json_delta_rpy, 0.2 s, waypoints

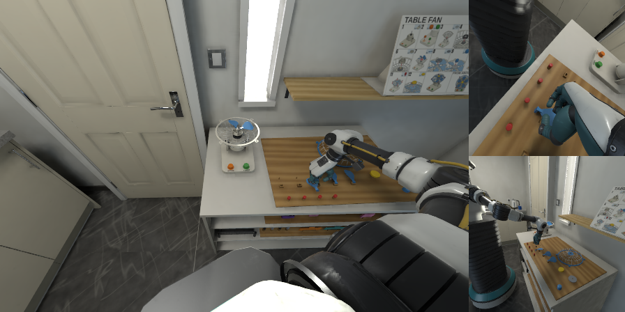R 270 -571 73, -22 -28 -93, 33 88 -34, 7, tips 17 32 106, 18 63 108, 6 44 74, -10 40 66, -22 39 59. Base. Head -26 47. Camera 69 -41 705, 60 -30 -74, -44 -90 0

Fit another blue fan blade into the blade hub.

{"arm": {"position": {"x": -5.1, "y": 0.4, "z": -0.7}, "rotation": {"roll": -0.5, "pitch": 1.0, "yaw": 0.6}, "thumb": {"thumb_x": 0.0, "thumb_y": -0.1, "thumb_z": 0.0}, "index": {"index_x": -0.5, "index_y": 0.1, "index_z": -0.4}, "middle": {"middle_x": 0.0, "middle_y": 0.0, "middle_z": 0.1}, "ring": {"ring_x": 0.0, "ring_y": 0.0, "ring_z": 0.1}, "little": {"little_x": 0.3, "little_y": 0.0, "little_z": 0.0}}, "base": {"forward": 0.0, "left": 0.1, "turn_left": 0.0}}
